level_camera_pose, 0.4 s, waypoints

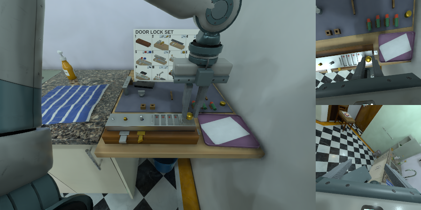R -73 -93 -270, -86 51 -4, -34 -52 78, 128. L 103 259 281, 0 100 0, 100 0 0, 24. Base. Head 22 39. Camera 349, 0 63 78, 100 0 0
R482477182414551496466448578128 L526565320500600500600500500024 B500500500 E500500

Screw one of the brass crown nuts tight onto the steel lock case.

L526567320500600500600500500012
